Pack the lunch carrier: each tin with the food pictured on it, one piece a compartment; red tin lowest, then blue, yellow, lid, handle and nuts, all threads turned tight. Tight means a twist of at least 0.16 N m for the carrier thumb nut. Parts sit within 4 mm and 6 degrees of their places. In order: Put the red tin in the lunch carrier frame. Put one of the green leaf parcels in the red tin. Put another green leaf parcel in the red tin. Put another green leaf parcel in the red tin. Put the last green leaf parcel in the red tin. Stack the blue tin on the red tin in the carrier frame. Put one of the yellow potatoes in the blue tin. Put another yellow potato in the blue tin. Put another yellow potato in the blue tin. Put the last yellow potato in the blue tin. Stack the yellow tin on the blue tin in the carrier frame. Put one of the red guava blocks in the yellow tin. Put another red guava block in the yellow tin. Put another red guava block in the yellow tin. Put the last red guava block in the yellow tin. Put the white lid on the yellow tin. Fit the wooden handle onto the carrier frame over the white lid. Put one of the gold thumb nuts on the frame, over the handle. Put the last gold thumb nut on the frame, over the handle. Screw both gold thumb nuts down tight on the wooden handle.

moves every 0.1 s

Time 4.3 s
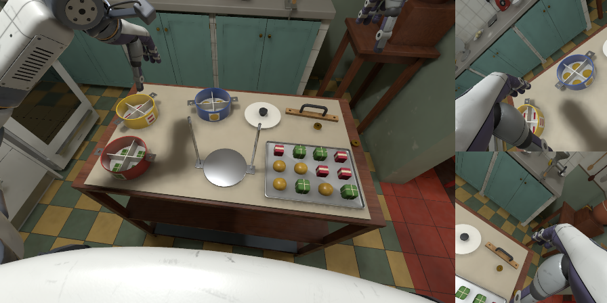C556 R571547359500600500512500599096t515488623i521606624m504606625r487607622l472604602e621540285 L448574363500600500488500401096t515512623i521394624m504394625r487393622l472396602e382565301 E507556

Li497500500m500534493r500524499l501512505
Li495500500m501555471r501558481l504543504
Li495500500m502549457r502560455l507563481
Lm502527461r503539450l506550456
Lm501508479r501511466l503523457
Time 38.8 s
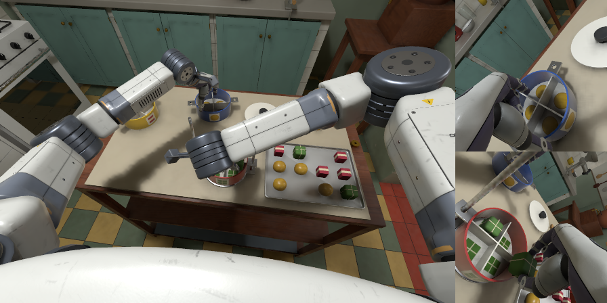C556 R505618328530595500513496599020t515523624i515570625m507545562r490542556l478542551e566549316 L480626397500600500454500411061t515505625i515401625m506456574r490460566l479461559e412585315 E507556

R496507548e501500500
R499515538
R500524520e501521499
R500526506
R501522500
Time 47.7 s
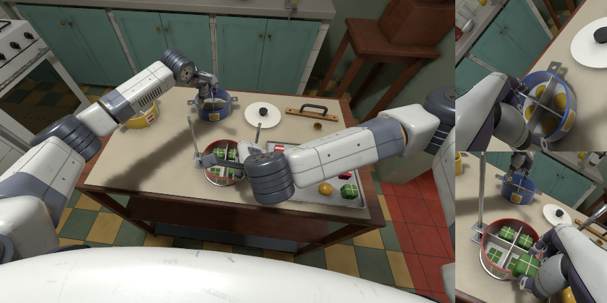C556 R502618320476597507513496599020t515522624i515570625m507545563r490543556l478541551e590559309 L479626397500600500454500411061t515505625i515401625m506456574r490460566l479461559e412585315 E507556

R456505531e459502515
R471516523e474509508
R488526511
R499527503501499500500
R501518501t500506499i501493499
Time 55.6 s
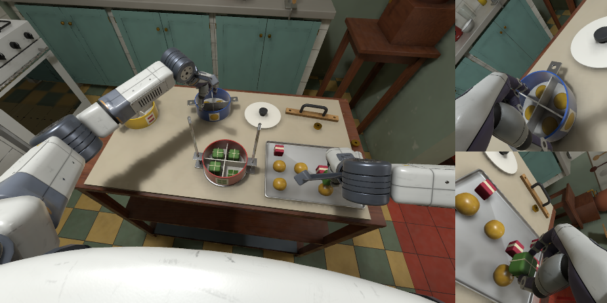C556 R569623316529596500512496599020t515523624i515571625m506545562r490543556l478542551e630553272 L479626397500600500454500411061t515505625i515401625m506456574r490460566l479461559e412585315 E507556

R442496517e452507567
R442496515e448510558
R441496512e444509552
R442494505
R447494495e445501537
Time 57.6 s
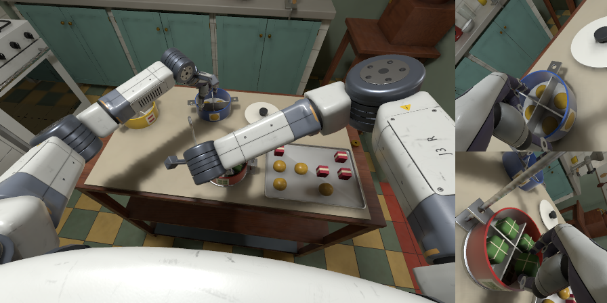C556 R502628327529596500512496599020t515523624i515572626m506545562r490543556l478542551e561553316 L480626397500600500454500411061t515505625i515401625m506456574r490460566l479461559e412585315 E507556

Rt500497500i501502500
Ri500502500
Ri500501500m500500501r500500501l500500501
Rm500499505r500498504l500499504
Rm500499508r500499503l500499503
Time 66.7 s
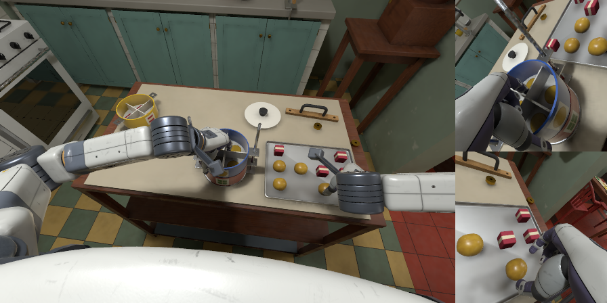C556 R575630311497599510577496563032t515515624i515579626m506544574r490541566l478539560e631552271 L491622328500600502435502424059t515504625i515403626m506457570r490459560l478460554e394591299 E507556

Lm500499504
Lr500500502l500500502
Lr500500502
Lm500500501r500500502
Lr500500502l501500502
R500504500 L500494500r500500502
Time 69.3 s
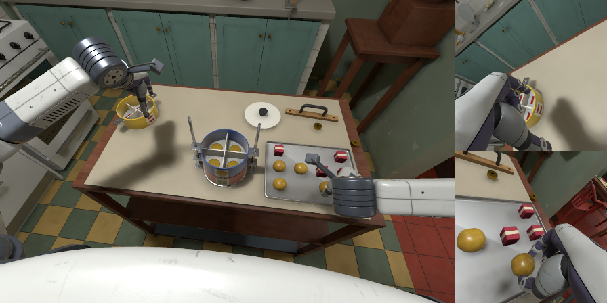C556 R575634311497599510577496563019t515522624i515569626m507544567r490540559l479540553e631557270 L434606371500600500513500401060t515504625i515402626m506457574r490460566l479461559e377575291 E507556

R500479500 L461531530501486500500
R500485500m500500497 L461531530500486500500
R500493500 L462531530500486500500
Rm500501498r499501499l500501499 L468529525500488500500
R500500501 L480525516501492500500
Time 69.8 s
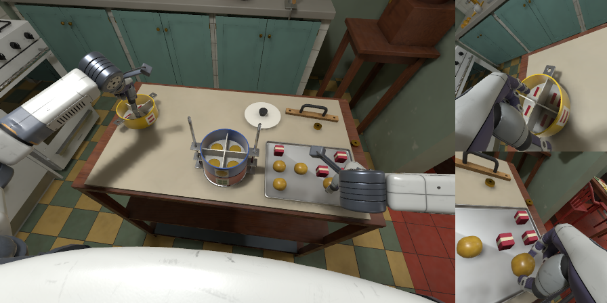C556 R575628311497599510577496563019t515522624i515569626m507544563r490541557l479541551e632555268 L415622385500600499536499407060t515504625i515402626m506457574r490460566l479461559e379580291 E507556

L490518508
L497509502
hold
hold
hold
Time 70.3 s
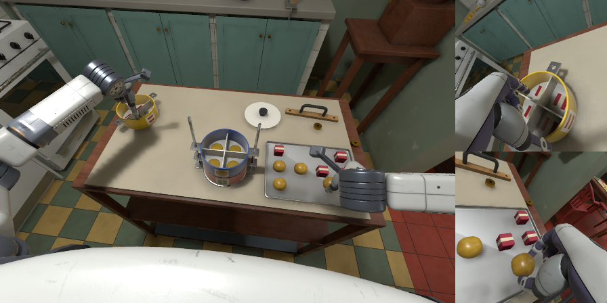C556 R575628311497599510577496563020t515522624i515569626m507545562r490542556l478541551e632555269 L412626387500600500538500408060t515504625i515402626m506457574r490460566l479461559e380581291 E507556

R493495502
R483490504e488497522
R467488508e476500542 Le499497501
R454490512500501500500e464503554
R447492514
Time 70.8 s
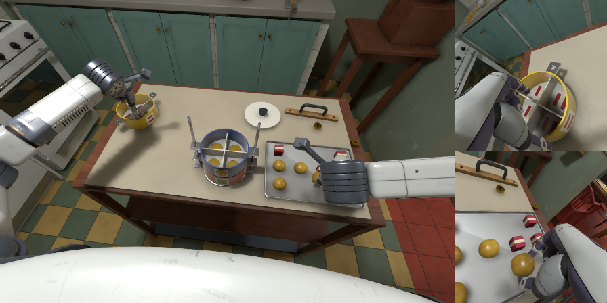C556 R563624314497599510578496563020t515522624i515569626m507545562r490542556l478541551e623555283 L412626387500600500538500408060t515504625i515402626m506457574r490460566l479461559e379580291 E507556

R445492513
R445490511e447505547
R447489509e444491543
R449485504500501500500e441472540
R453482497e442462532 Le501502500
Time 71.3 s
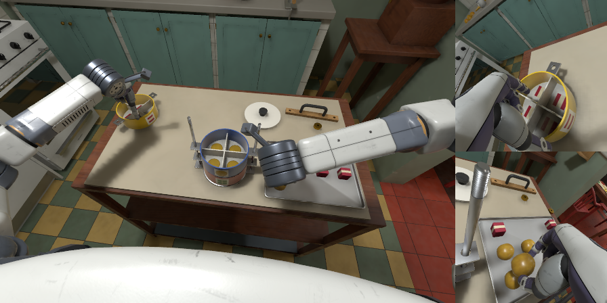C556 R536618319497599510578496562020t515522624i515569626m507545562r490542556l478541551e596552306 L412626387500600500538500408060t515504625i515402626m506457574r490460566l479461559e379580291 E507556

R462480492e449461521
R468480490500500500500e455461514 Le500497501
R467482491e456468510
R461481495e451471507
R460485500e456476504
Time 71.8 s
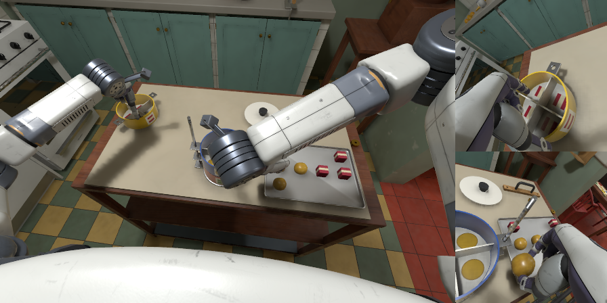C556 R517609315498599511579495562020t515522624i515569626m507545562r490542556l478541551e571534314 L412626387500600500538500408060t515504625i515402626m506457574r490460566l479461559e379580291 E507556

R465489507e466484502
R473493516500501500500
R481498524
R490511524
R495524520
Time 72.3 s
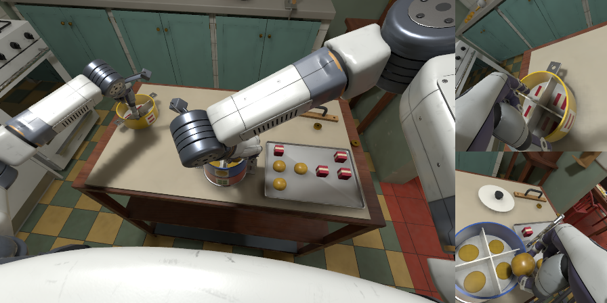C556 R504607323498599510579495561020t515522624i515569626m507545562r490542556l478541551e559532315 L412626387500600500538500408060t515504625i515402626m506457574r490460566l479461559e380580291 E507556

R498532512
R499532505e499526504
R500526500e501526503
R500518499e503520502
R500510499e502511501
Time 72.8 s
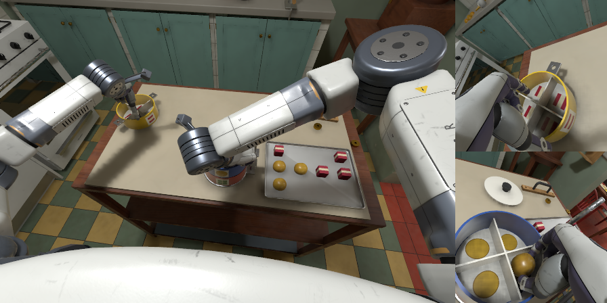C556 R503621326498599510579495561020t515522624i515569626m507545562r490542556l478541551e558544317 L412627387500600500538500408060t515504625i515402626m506457574r490460566l479461559e380580291 E507556

R500504500t501507499i501492498r500501500
Rt500502500i500497500
Rt500499500i500501500r500499500
Rt500498500i500503500r500499500
hold
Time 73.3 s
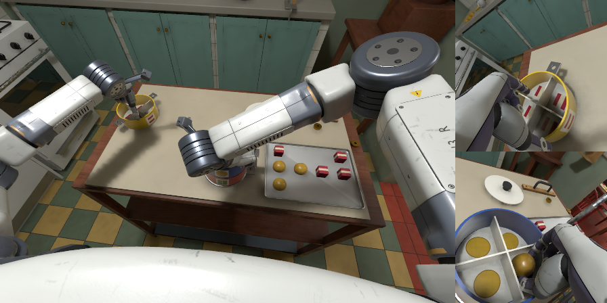C556 R503622326498599511579495561022t515521624i515571626m507545562r490542556l478541551e558545317 L412627387500600500538500408060t515504625i515402626m506457574r490460566l479461559e380581291 E507556

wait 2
R500499500t500501500
R500497500
R500492500
R501488500i500501500m500499504r500499502l500499502
R500486500m500498507r500499506l500498505
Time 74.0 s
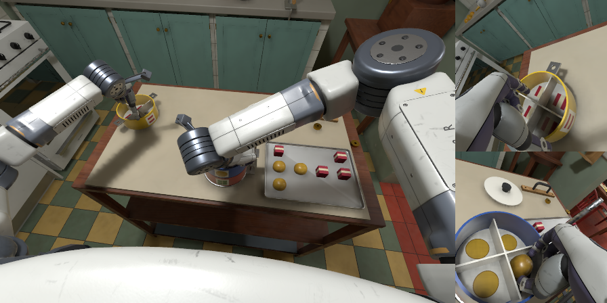C556 R503620326498599510579495561023t515521624i515573626m507545563r490541557l478541551e559544317 L412627387500600500538500408060t515504625i515402626m506457574r490460566l479461559e380581291 E507556

R500487500m500499509l500499504
R500492500
Rm500501505r500500502l501500502
Ri500499500r500500502
Rr500500502l500500502
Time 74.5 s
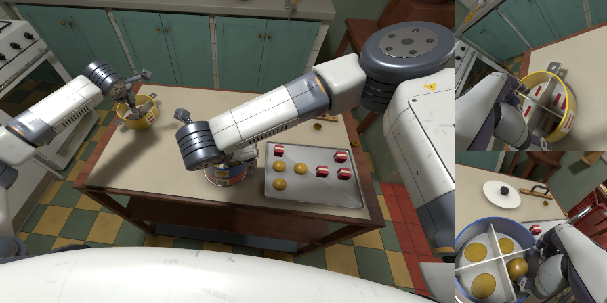C556 R504616326498599511579495561023t515521624i515573626m507544574r490540563l479540557e560542316 L412627387500600500538500408060t515504625i515402626m506457574r490460566l479461559e380581291 E507556

Rr500500502l500500502
R500495499r500500502
R500486498r500500502l500500502
R503482493t500499500i500501500
R509487484500500501500l501500501
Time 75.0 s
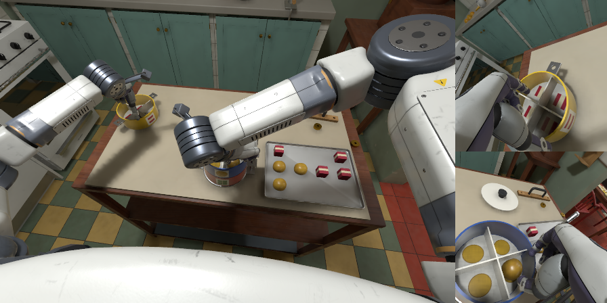C556 R504611324498599511579495561023t515521624i515573626m507544574r490540566l478540559e561539316 L412627387500600500538500408060t515504625i515402626m506457574r490460566l479461559e380581291 E507556

R518494479499501501500t500498500i500502500e516496498
R528499481499501501500e524494496
R535502487499501501500t500498500i500502500e532496494
R538505493499501501500
R539512497498501501500t500497500i500503500
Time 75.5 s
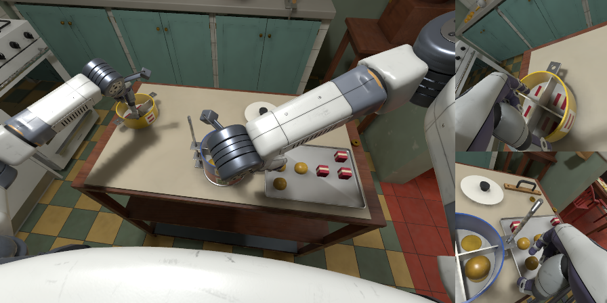C556 R518610317496599510580497560026t515519624i515575626m507544574r490540566l479540559e574537314 L412626387500600500538500408060t515504625i515402626m506457574r490460566l479461559e380580291 E507556

R541523499i500502500
R542531501499501501500t500497500i500503500
R539536503499501501500e537515487
R530534502499501501500e527513490
R518528502e512512495
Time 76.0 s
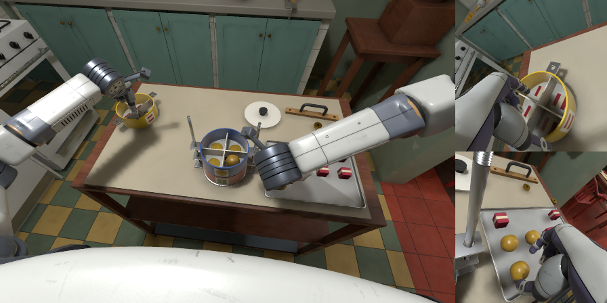C556 R538627317494600507581501559031t514515624i515579626m507544574r490540566l479540559e592544308 L412626387500600500538500408060t515504625i515402626m506457574r490460566l479461559e379581291 E507556

R508518501t501499500
R502509500500500500500
R500502500
hold
hold
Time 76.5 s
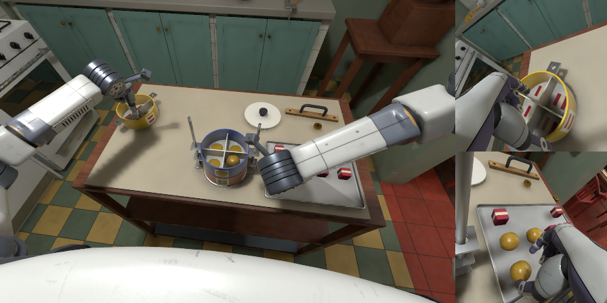C556 R539630318494600507581501559032t515515624i515579626m507544574r490540566l479540559e594546308 L412626387500600500538500408060t515504625i515402626m506457574r490460566l479461559e380580291 E507556

R500507500
R499515500
R499519500e499520500
R500517501e504524497
R501510500
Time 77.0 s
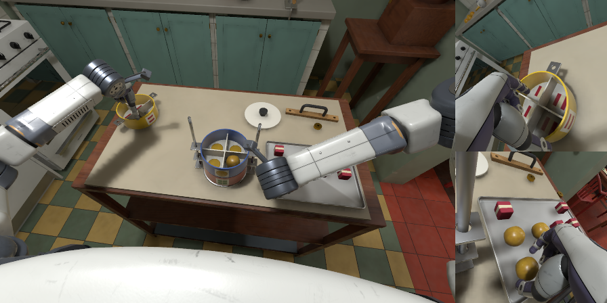C556 R539637318494600507581501559032t515515624i515579626m507544574r490540566l479540559e594553307 L412626387500600500538500408060t515504625i515402626m506457574r490460566l479461559e380580291 E507556

R501504500
hold
Rt500505500i500494500
hold
Rt500505500i500494500
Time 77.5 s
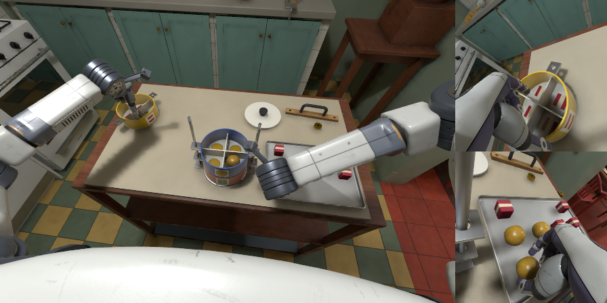C556 R539638318494600507581501559027t515518624i515575626m507544574r490540566l479540559e595554307 L412626387500600500538500408060t515504625i515402626m506457574r490460566l479461559e380580291 E507556

Rt500504500i500494500
Rt500504500i500494500
Rt500504500i500494500
Rt500503499i501496499
Rt500507499i501492498m500500498r500500497l500500498
Rt500509498i501491497m500500497
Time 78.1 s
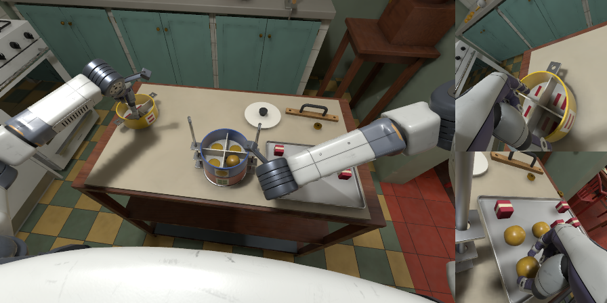C556 R539638318494600507581501559022t515520624i515570626m507544574r490540566l479540559e594554307 L412626387500600500538500408060t515504625i515402626m506457574r490460566l479461559e380580291 E507556

R500498500t501510498i501490498r500500497l500500497
R500494500i501491498m500500497r500500497
R500486500m500500497r500500497l501501498
R500480500t500509499m500500497r500500497l501501498
R500479500
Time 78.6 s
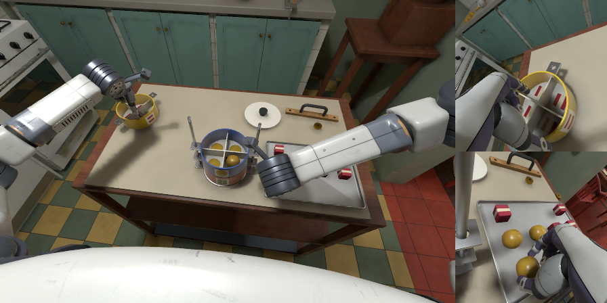C556 R539634318494600507581501559021t516521624i515569625m507544569r490540561l479540556e595552307 L412626387500600500538500408060t515504625i515402626m506457574r490460566l479461559e380580291 E507556

R500481500m500500497r500500497l500500498
R500488500
Rm500500497r500501497l500500498
hold
Rm500501497l500501498
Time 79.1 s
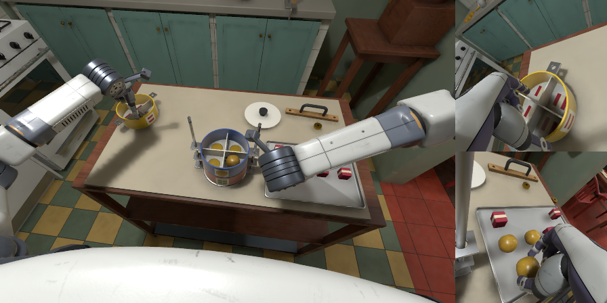C556 R539628318494600507581501559021t515521625i515569625m507544565r490541557l479541552e597549306 L412626387500600500538500408060t515504625i515402626m506457574r490460566l479461559e380580291 E507556

hold
R497495499r499501499
R493486499
R485475499e489485506
R476465498500499500500e480480509
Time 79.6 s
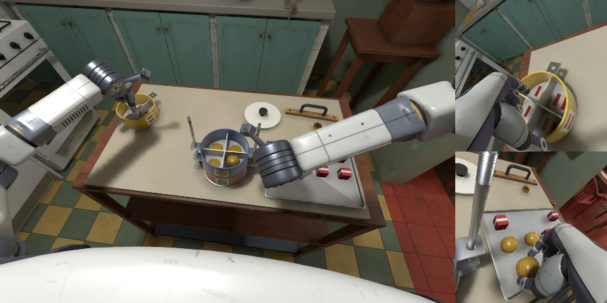C556 R535621317494600507581501559021t515521625i515569625m507545563r490542556l478541551e594547307 L412626387500600500538500408060t515504625i515402626m506457574r490460566l479461559e379580291 E507556

R467460498e469470512
R461461498e458456512
R459469500500499500500e453456509
R460480501e456474507
R461490506
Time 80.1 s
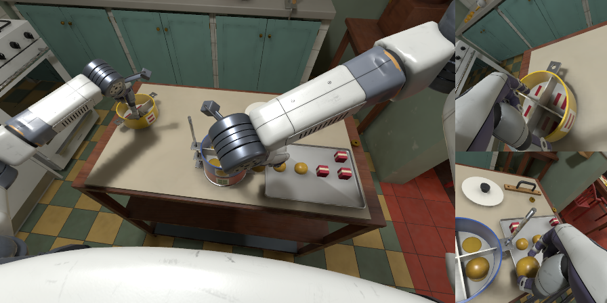C556 R518606317494600508580500560021t515521625i515569625m507545563r490542556l478541551e575529312 L412626387500600500538500408060t515504625i515402626m506457574r490460566l479461559e380580291 E507556

R462497513
R462500523500499500500
R462500534
R465500542500499500500e475510504
R468501546500498501500e480525505
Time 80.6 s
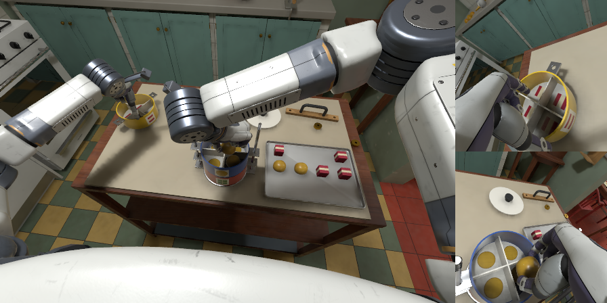C556 R497605332494600507579500561021t515521625i515569625m507545563r490542556l478541551e559532315 L412626387500600500538500408060t515504625i515402626m506457574r490460566l479461559e380580291 E507556

R474508542e487541506
R482520532e490548505
R490529519e493547502 Le501500501
R496533508e498546499
R500530501e503542497
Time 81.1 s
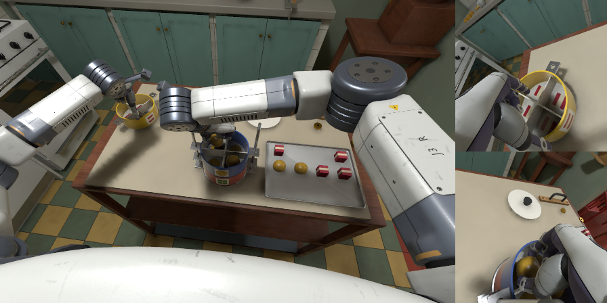C556 R489616343494600506578501562021t515521625i515569625m507545563r490542556l478541551e553554317 L412626387500600500538500408060t515504625i515402626m506457574r490460566l479461559e380580291 E507556

R501522500e502529497
R501515500e502520497
R500508500e501513498
R500503500t500505499i500495499e500507499
Rt500499500i500499500e499503500
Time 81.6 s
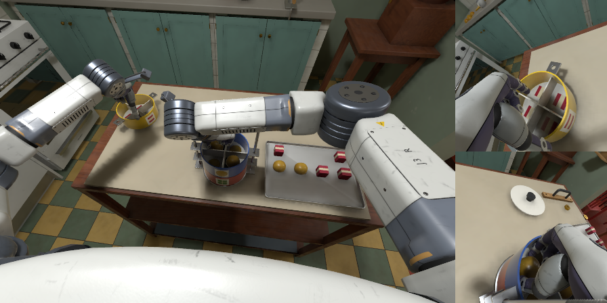C556 R490622344493600507579501562022t515521624i515569625m507545563r490542556l478541551e554563316 L412626387500600500538500408060t515504625i515402626m506457574r490460566l479461559e380580291 E507556

Rt500498500i500502500
Rt500497500i500503500
hold
hold
R500499500i500501500
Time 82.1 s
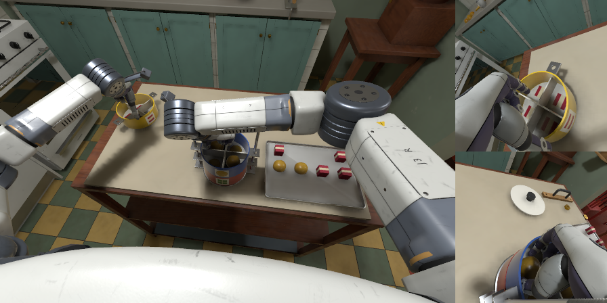C556 R490622343493600507579501562025t515518624i515572625m507545563r490542556l478541551e554563315 L412626387500600500538500408060t515504625i515402626m506457574r490460566l479461559e380580291 E507556

R500497500
R501494500
R501489500t500501500i500501500m500499502r500500501l500499501
R500486500t500502500m500499506r500500502l501498503
R499486500r500499506l501498505
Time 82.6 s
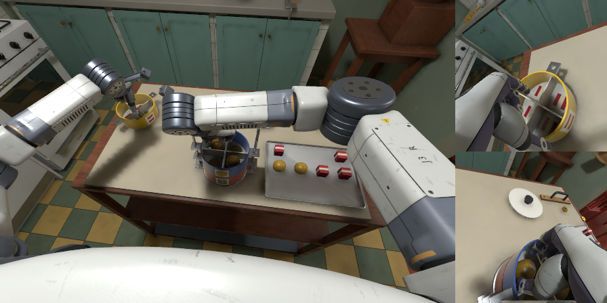C556 R490617343493600507579501562025t515519624i515573625m507544566r490542558l478540553e554562316 L412626387500600500538500408060t515504625i515402626m506457574r490460566l479461559e380580291 E507556

R499490500m499500506r500499504l500500504
R500495500m499500506l500500503
Rr500500502
Rl500500502
Rm500500502r500500502
R500498499r500500502l500500502
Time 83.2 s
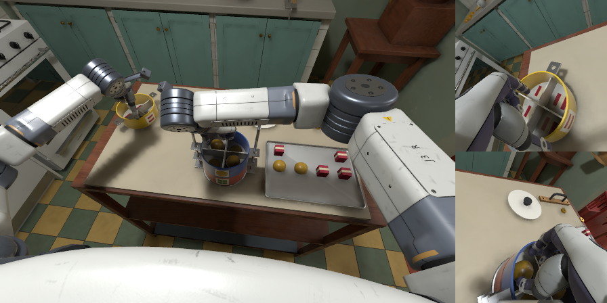C556 R490615343493600507578501562024t515519624i515574625m506544573r490541563l478540558e555561316 L412626387500600500538500408060t515504625i515402626m506457574r490460566l479461559e380580291 E507556

R501490498500499500500r500500502l501500501
R502482496500497500500i500501500r500500502
R508484487500491499500l501500501e514486501
R513492476500485499500e521477501
R517497470500482499500l500499501e526467500 Le500500500
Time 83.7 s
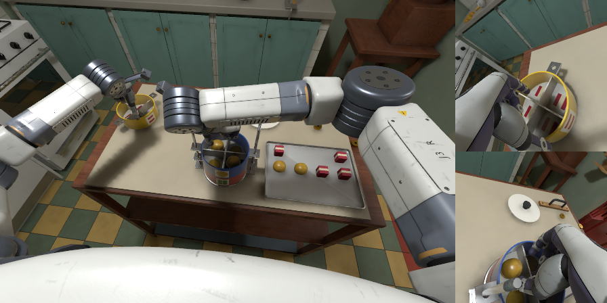C556 R492610340494600507573500568025t515519624i515575625m506544574r490541565l479540559e560555316 L412626387500600500538500408060t515504625i515402626m506457574r490460566l479461559e380580291 E507556

R518500469499481499500t499499500e525472499
R518500470499481499500e527483497
R518500470499481499500t500499500i500501500e526490496 Le499498500
R519500472499481499500t500499500
R520500475500481498500t500499500
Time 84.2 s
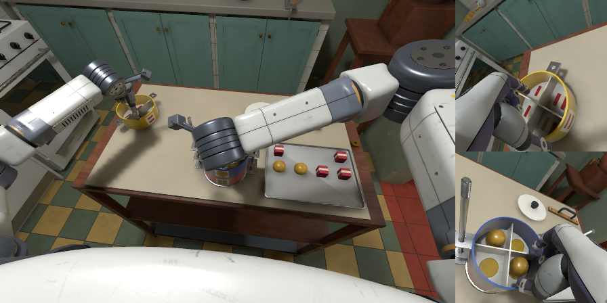C556 R502610323493600504544499590026t515519624i515575625m506544574r490541566l478539560e573546315 L412626387500600500538500408060t515504625i515402626m506457574r490460566l479461559e379580291 E507556

R522500478500481499500
R525500482500482499500t500499500i500501500
R528500488500483499500
R529501493500483499500t500499500e545489480
R529504498500482499500
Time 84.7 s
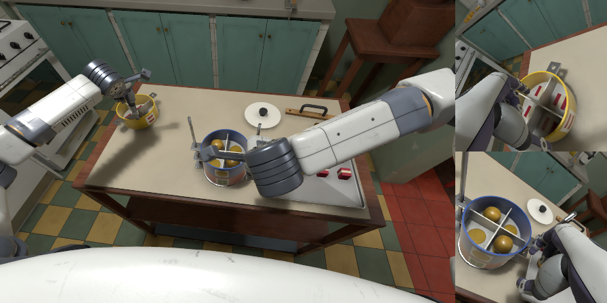C556 R515610315494600503513498599028t515517624i515576625m506544574r490541566l478539560e593543308 L412627387500600500538500408060t515504625i515402626m506457574r490460566l479461559e379580291 E507556

R528506503500482499500t500499500i500501500
R527510508500481499500
R525512512500481499500t500499500i500501500
R523515516501481499500t500499500
R521517518501482500500t500498500i500501500
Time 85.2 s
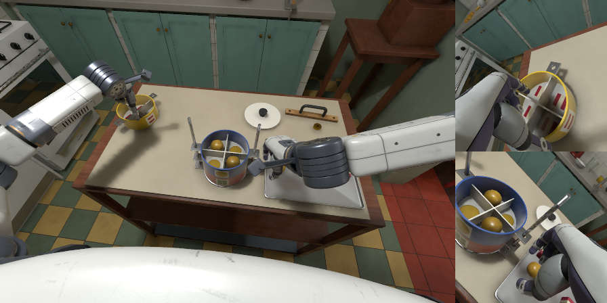C556 R527615318496600501483498599029t515517624i515577625m506544574r490541566l478539560e614542293 L412627387500600500538500408060t515504625i515402626m506457574r490460566l479461559e379580291 E507556

R521519520501482500500
R521520520501481500500i500501500e518497478
R520519521501481500500e512495484
R519519520501482500500e510500487
R514519515501486500500e508509491
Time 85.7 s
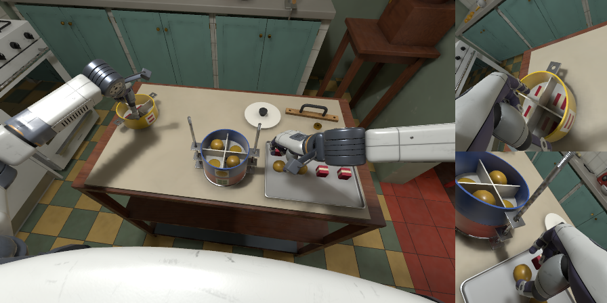C556 R537624329496600501452497588031t515515624i515578625m506544574r490541566l478539560e623541283 L412626387500600500538500408060t515504625i515402626m506457574r490460566l479461559e379580291 E507556

R509520509500491500500e503513497
R504513504500496500500e502508499
R501505502
hold
hold
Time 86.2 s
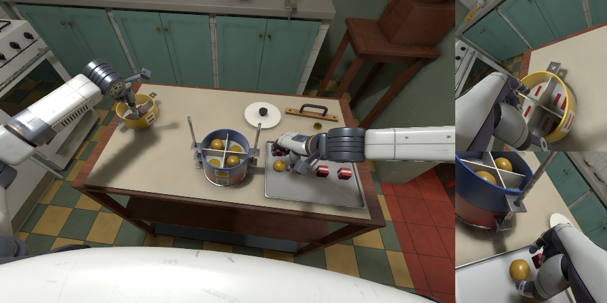C556 R541630332496600501443496582031t515515624i515578625m506544574r490541566l478539560e624544282 L412626387500600500538500408060t515504625i515402626m506457574r490460566l479461559e380580291 E507556

hold
R500508500
R500515500
R500519500
R500517500
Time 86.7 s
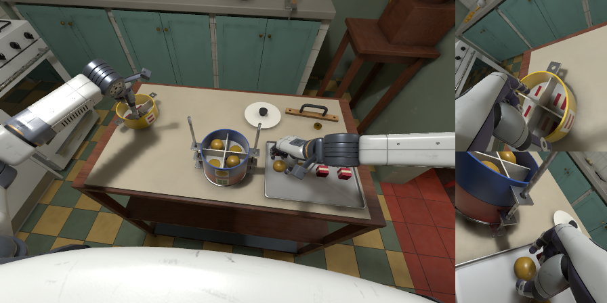C556 R541635332496600501443497582031t515515624i515578625m506544574r490541566l478539560e624548282 L412626387500600500538500408060t515504625i515402626m506457574r490460566l479461559e379580291 E507556

R500511500
hold
hold
Rt500506500i500495500
hold
R500500500i500495500
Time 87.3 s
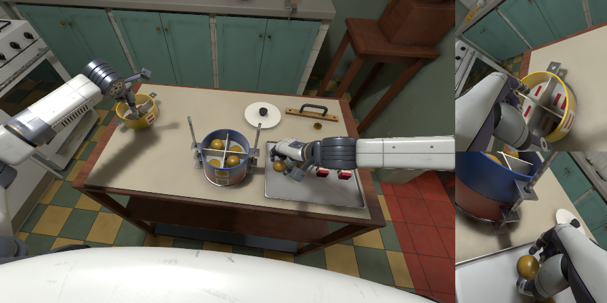C556 R541638332496600501443496582026t515519625i515575625m506544574r490541566l478539560e624550283 L412626387500600500538500408060t515504625i515402626m506457574r490460566l479461559e379580291 E507556

Rt500504500i500495500
Rt500504500i500495500
Rt500504500i500495500
Ri500497499l501500499
Rt501507498i501492498m500500497r500500498l501501498
Rt501508498i501491498r500500497l501500497
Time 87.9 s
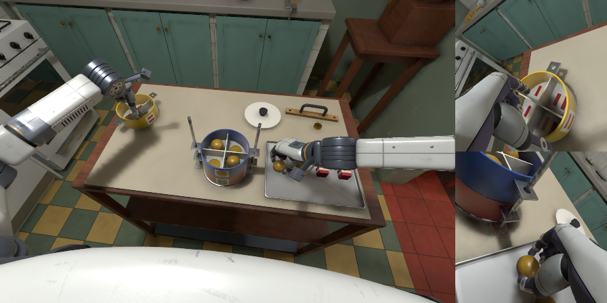C556 R541638332496600501443496582021t515522625i515572625m506544574r490541565l479539559e624550283 L412626387500600500538500408060t515504625i515402626m506457574r490460566l479461559e379580291 E507556

R500498500t501510498i501491498m500500497l501500497
R500494500m500500497r500500497l501500497
R500486500m500500497r500500497
R500480500m500500497l500500498
R500478500m500500497r500500497l500500498e501481498
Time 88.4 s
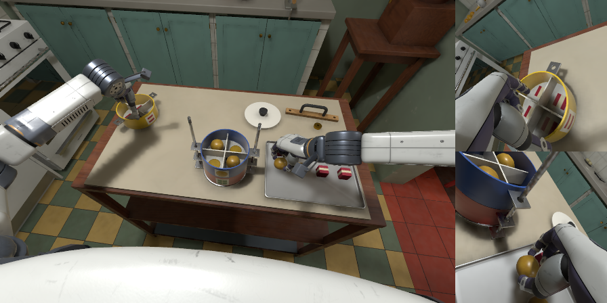C556 R540632332496600501443496582020t515522624i515571625m506544568r490540560l479539555e624547282 L412626387500600500538500408060t515504625i515402626m506457574r490460566l479461559e379580291 E507556

R500481500
R499489500m500500497r500501497l500501498
R500496500
Rm500500497r500501498l500501498
hold
hold
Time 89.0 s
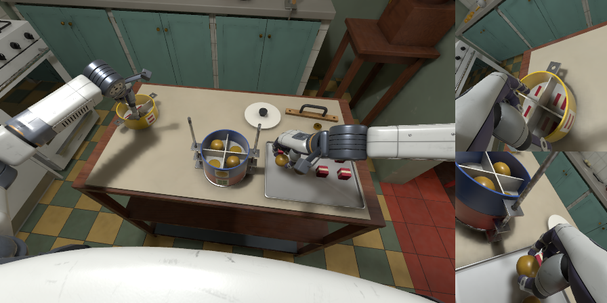C556 R540628332496600501443496582020t515522624i515571625m506544564r490541557l478541552e624543281 L412627387500600500538500408060t515504625i515402626m506457574r490460566l479461559e379580291 E507556

R497493492m500501499r500501499l500501499
R492485484
R483478471500499500500
R476476463e498495501
R472476465e492493509
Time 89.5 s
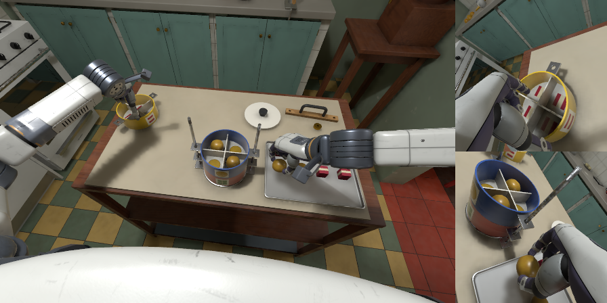C556 R536622324496600501442496582021t515522624i515571625m506545563r490542556l478541551e625542280 L412627387500600500538500408060t515504625i515402626m506457574r490460566l479461559e379580291 E507556

R470476473e485491517
R466477482e477488526
R462479487
R461482493500499500500
R461485499
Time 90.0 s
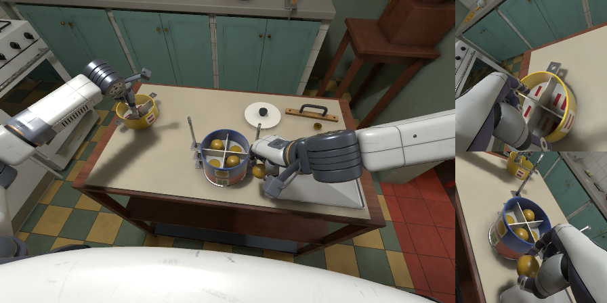C556 R519610313496600501442496582021t515522624i515571625m506545563r490542556l478541551e613536293 L412626387500600500538500408060t515504625i515402626m506457574r490460566l479461559e379580291 E507556

R459488508
R457491517e455491530
R454495526e454493528
R454499532e455497524
R462511530500499500500
